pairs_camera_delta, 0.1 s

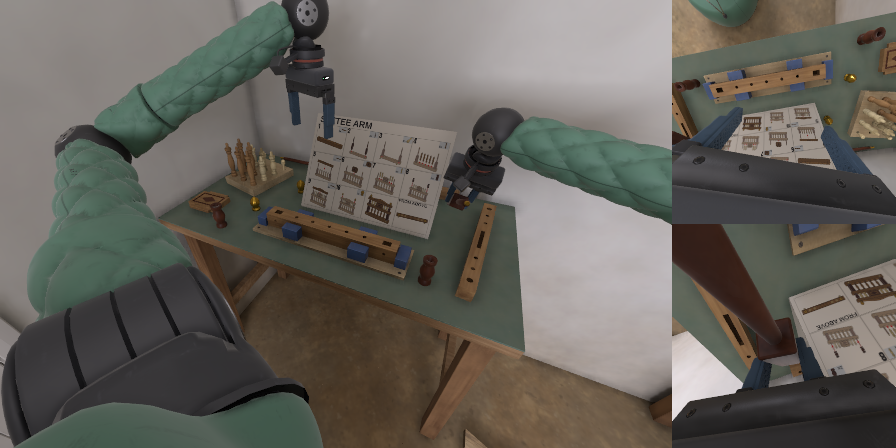R 308 -61 702, 0 54 84, -88 -40 26, 34. L -57 -228 642, 0 79 62, -67 -46 59, 110. Base. Camera 532, 0 -79 -62

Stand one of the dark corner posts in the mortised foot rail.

R: position x=-32 y=+1 z=-33 rotation rx=-15.6 ry=-4.6 rz=+2.7 grip=-34 | L: position x=+0 y=+0 z=+0 rotation rx=+0.1 ry=+0.0 rz=+0.0 | base forward=+0 left=+0 turn_left=+0.0
